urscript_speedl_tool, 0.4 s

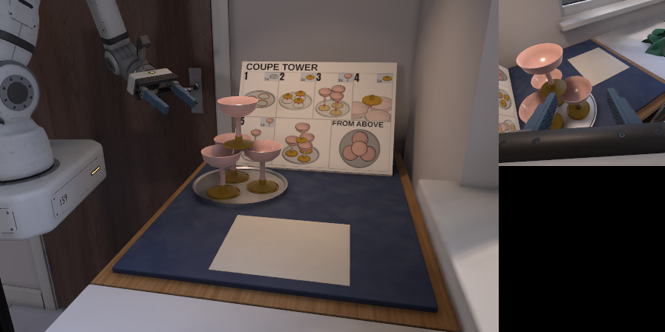R -168 207 956, 69 41 -60, -66 1 -75, 70. Camera 422, -1 35 94, 100 2 0

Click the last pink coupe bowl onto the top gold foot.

halt
